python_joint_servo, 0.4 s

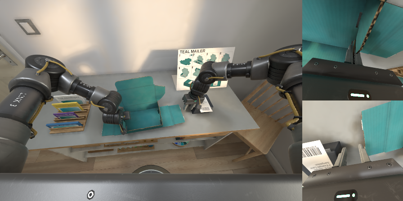R joints 92 30 -121 95 -57 2 -34, 525 -241 60, -1 6 -100, -15 99 6, 36. L joints 85 20 -126 119 -60 -49 15, 473 172 34, 47 -2 -88, -14 99 -9, 2. Torso joints 777. Base. Head 0 53. Camera 124 0 665, 61 0 -80, 0 -100 0
right.servo_j([1.614, 0.520, -2.112, 1.657, -1.001, 0.030, -0.593])
right.gripper.move(0.036)
left.servo_j([1.488, 0.351, -2.192, 2.076, -1.048, -0.861, 0.254])
left.gripper.move(0.002)
torso.move(0.777)
base.move(0.000, 0.000, 0.000)
head.move(0.002, 0.919)

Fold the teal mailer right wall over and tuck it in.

right.servo_j([1.555, 0.503, -2.120, 1.611, -0.963, 0.004, -0.618])
left.servo_j([1.485, 0.354, -2.191, 2.071, -1.040, -0.863, 0.244])
left.gripper.move(0.000)
